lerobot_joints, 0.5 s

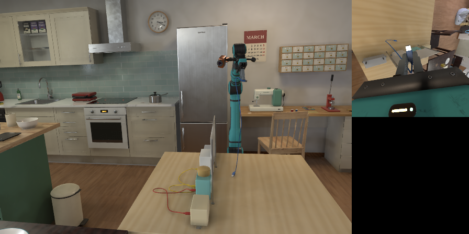R joints -16 -8 68 4 88 80, 566 166 608, 49 22 -84, 75 40 53, 14. Base. Camera 2348 537 776, -88 -43 -22, -43 90 -4
{"j1.pos": -16.4, "j2.pos": -8.3, "j3.pos": 68.2, "j4.pos": 4.2, "j5.pos": 87.8, "j6.pos": 79.9, "grip.pos": 13, "forward.pos": 0.0, "left.pos": 0.0, "turn_left.pos": 0.0}

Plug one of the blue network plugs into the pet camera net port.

{"j1.pos": -14.6, "j2.pos": -13.2, "j3.pos": 62.6, "j4.pos": 2.7, "j5.pos": 85.2, "j6.pos": 90.0, "grip.pos": 7, "forward.pos": 0.0, "left.pos": 0.1, "turn_left.pos": 0.0}
